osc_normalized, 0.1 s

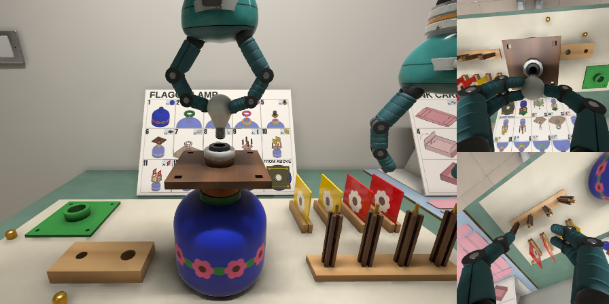R 463 -249 185, 0 1 -100, 46 89 1, 58, tips 0 -38 146, 12 36 147, -12 37 146. L 494 11 245, -1 0 -100, 11 99 0, 25, tips 0 23 129, 12 -19 130, -12 -19 131. Base. Head 0 17. Camera 199 0 281, 96 0 -30, 0 -100 0

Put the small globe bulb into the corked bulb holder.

[0.000, 0.000, 0.000, 0.000, 0.000, 0.000, 0.08, 0.000, 0.000, 0.000, 0.000, 0.000, 0.000, 0.000, 0.000, 0.000, -0.017, 0.001, 0.000, 0.000, 0.000, 0.000, 0.84, 0.000, 0.000, 0.000, 0.000, 0.000, 0.000, 0.000, 0.000, 0.000, 0.000, 0.000, 0.000, 0.000, 0.000]
